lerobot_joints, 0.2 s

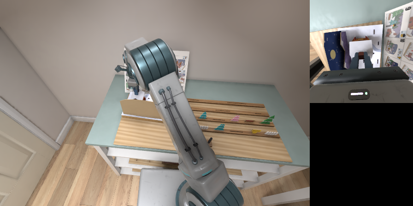R joints -40 42 -17 84 14 55 116, 574 287 954, 1 0 -100, 99 -11 1, 15. Torso joints 535. Base. Camera 1 154 1542, 64 3 -77, 5 -100 0
{"j1.pos": -40.4, "j2.pos": 42.2, "j3.pos": -17.3, "j4.pos": 83.9, "j5.pos": 13.7, "j6.pos": 55.5, "j7.pos": 116.1, "grip.pos": 13, "t1.pos": 535.0, "forward.pos": 0.0, "left.pos": 0.0, "turn_left.pos": 0.0}

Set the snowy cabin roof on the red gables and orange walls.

{"j1.pos": -40.5, "j2.pos": 42.2, "j3.pos": -17.3, "j4.pos": 83.8, "j5.pos": 13.7, "j6.pos": 55.7, "j7.pos": 116.2, "grip.pos": 0, "t1.pos": 535.0, "forward.pos": 0.0, "left.pos": 0.0, "turn_left.pos": 0.0}
